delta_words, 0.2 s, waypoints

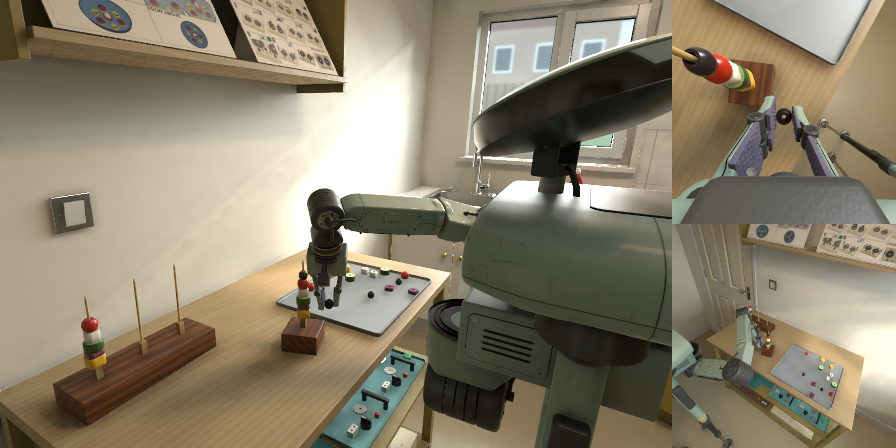R -10 415 854, 3 94 34, 100 0 -9, 20. Base. Camera 574, 0 27 96, 100 -1 0

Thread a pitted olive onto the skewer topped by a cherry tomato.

R left 74 up 34 near 65 ccw 13 close 4 B500500500
